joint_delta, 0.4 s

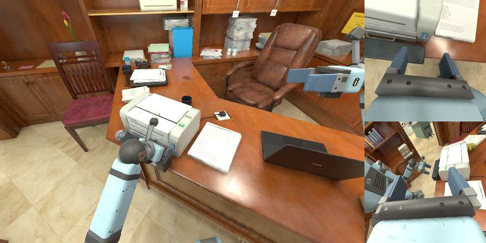R joints 3 43 33 125 -62 76 -19, 426 -414 482, 42 90 -12, 86 -44 -28, 94. L joints 10 -3 -31 114 11 -80 171, 515 -20 182, 51 -49 -70, -70 -72 0, 71. Torso joints 348. Camera 148 -19 663, 71 -17 -68, -23 -97 0

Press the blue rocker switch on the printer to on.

R499499500500500500499500 L499493511552500444498523
